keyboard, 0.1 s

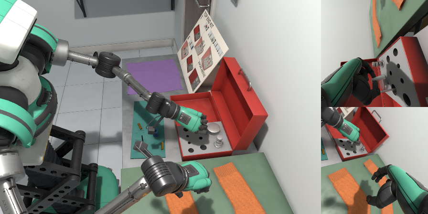R 56 645 330, 0 100 0, 81 0 59, 45, tips 15 17 125, 24 77 126, 7 77 126, -10 41 66, -22 39 60. L 140 743 632, 62 66 42, -63 10 77, 2, tips 18 -34 106, 19 -56 109, 7 -45 63, -10 -43 57, -22 -42 52. Base. Camera 836, -2 70 71, 100 3 0

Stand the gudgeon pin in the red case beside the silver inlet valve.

L> d1 f1 s1 x2
